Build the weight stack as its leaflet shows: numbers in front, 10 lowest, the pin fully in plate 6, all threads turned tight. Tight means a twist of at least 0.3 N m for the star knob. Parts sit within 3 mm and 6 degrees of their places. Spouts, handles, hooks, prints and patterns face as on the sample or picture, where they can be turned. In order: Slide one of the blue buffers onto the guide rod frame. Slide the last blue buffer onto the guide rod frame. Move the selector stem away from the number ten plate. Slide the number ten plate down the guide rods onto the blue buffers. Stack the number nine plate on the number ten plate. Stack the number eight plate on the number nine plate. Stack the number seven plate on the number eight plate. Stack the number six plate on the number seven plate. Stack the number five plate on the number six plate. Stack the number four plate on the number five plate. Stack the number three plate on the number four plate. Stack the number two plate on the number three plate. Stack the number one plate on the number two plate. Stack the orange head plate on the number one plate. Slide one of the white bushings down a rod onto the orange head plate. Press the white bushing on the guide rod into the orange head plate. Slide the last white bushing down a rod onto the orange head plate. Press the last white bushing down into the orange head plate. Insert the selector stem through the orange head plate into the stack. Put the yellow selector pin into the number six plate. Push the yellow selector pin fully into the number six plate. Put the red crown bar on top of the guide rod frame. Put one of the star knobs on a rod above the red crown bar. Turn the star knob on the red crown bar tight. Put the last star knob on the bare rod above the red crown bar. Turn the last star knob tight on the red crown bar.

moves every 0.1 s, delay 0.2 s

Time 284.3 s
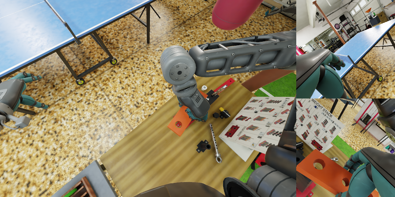C568 R541598282499600500577500437050t515515624i523579625m506580625r490543556e607541292 L396594297491592538523539411096t515512623i521394624m504394625r487393622e370583177 E485568

R551493529501508499500e531486464
R550495529501509499500e525483465
R544497526501508499500e518487472
R535500520500506499500e511494482
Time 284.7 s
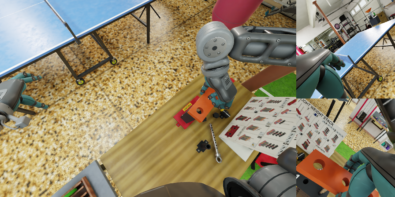C568 R561594292499600499571500430050t515515624i523579625m506580625r490543556e623538278 L396594297491592538523539411096t515512623i521394624m504394625r487393622e370583177 E485568

R521506513501504499500e506501492
R509512507e503508500
R502511503e501510504
R500504501e500506503
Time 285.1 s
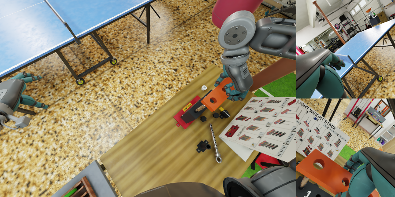C568 R576596300499600499564500423050t515515624i523579625m506579625r490543556e629536269 L396594297491592538523539411096t515512623i521394624m504394625r487393622e370583177 E485568

R500497501500500499500e499500501
R501496501e499498500
Re499498500
hold
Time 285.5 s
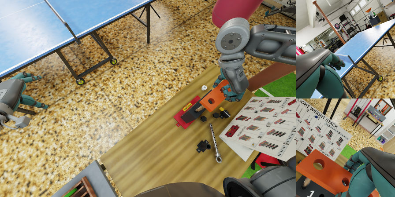C568 R576600301500600500564500423050t515515624i523579625m506579625r490543556e630539270 L396594297490592538523539411096t515512623i521394624m504394625r487393622e370583177 E485568

hold
hold
R500497501
R500499501
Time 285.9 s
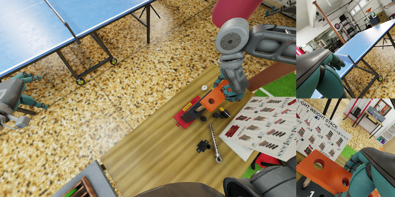C568 R576600301500600500564500423050t515515624i523579625m506579625r490543556e630539270 L396594297490592538523539411096t515512623i521394624m504394625r487393622e370583177 E485568

R501501501
R501502501500500501500
R501502501t503544485
R500502501
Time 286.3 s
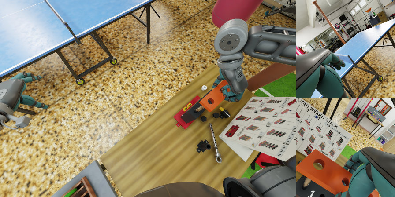C568 R576601301500600500564500423050t515515624i523579625m506579625r490543556e630539271 L396594297490592538523539411096t515512623i521394624m504394625r487393622e370583177 E485568

R500502501e502507501
R501502501e502508501
R501502500500499501500
R501502501
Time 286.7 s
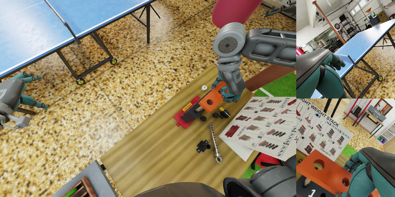C568 R576604301499600500564500423049t514515624i523579625m506580625r490543556e630541271 L396594297490592538523539411096t515512623i521394624m504394625r487393622e370583177 E485568

R500502501
R500502501
R500502500
R501502500e501506501
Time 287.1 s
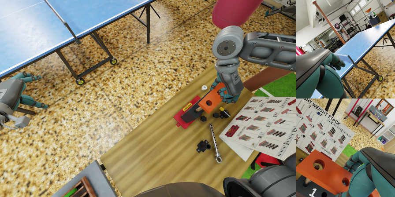C568 R577606301498600500565501424049t514515624i523579625m506580625r490543556e631543271 L396594297490592538523539411096t515512623i521394624m504394625r487393622e370583177 E485568

R501502501e500506502
R501502501e501506501
R500502501
R500502500
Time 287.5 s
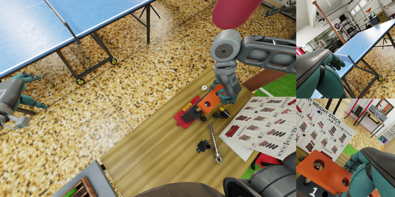C568 R577608301498600500565501424049t514515624i523579625m506580625r490543556e631545272 L396594297490592538523539411096t515512623i521394624m504394625r487393622e370583177 E485568

hold
R501497501
hold
hold
